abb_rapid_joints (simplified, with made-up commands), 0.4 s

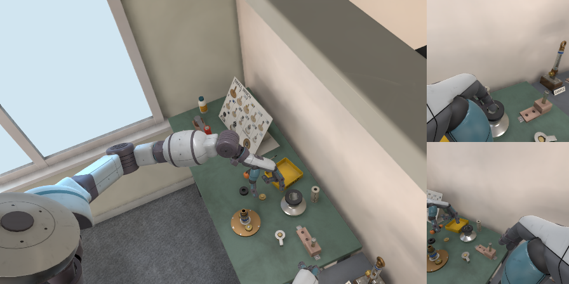R joints 48 57 -22 125 73 -70 40, 595 -194 316, -12 45 -88, 97 26 0, 119, tips 21 -14 152, 30 130 154, 6 130 155. L joints 54 46 -37 98 70 -57 26, 742 195 158, -12 -48 -87, -98 22 2, 56, tips 23 -6 153, 21 -111 154, 9 -55 93. Torso joints 514. Camera 399 -511 1438, 15 62 -77, 90 -40 -15
T_ROB_R: MoveAbsJ [47.9,57.2,-21.6,125.0,73.3,-70.2,40.2], v10, fine, tool0;
T_ROB_R: g_MoveTo 119.0;
T_ROB_R: Set_thumb [21.3,-13.6,151.9];
T_ROB_R: Set_index [29.9,129.6,153.6];
T_ROB_R: Set_middle [5.8,130.3,154.5];
T_ROB_L: MoveAbsJ [53.9,46.5,-36.8,97.5,70.0,-57.2,25.9], v10, fine, tool0;
T_ROB_L: g_MoveTo 56.3;
T_ROB_L: Set_thumb [22.6,-5.8,153.5];
T_ROB_L: Set_index [21.4,-110.5,154.4];
T_ROB_L: Set_middle [8.9,-54.6,92.8];
Set_torso [514.0];

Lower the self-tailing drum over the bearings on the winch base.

T_ROB_R: MoveAbsJ [47.8,57.3,-21.6,125.0,73.3,-70.1,40.3], v10, fine, tool0;
T_ROB_R: Set_thumb [21.2,-13.5,151.9];
T_ROB_L: MoveAbsJ [57.5,38.8,-38.0,87.5,58.8,-54.6,33.8], v300, fine, tool0;
T_ROB_L: g_MoveTo 57.3;
T_ROB_L: Set_thumb [21.6,-5.2,152.6];
T_ROB_L: Set_index [21.5,-110.9,154.4];
T_ROB_L: Set_middle [8.9,-54.6,92.6];
